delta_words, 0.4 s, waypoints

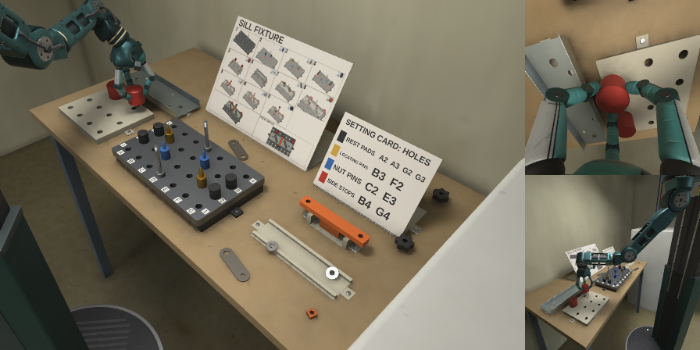R -375 688 1173, 1 100 -1, -100 1 -2, 44, tips 0 -30 152, 27 15 152, -26 15 152. Base. Camera 776, 1 66 76, 100 -1 0

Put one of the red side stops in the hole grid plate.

R right 120 up 38 near 83 tipnear 1 cw 17 tipleft 1 close 15t500518493i480489491m521487490 B500500500
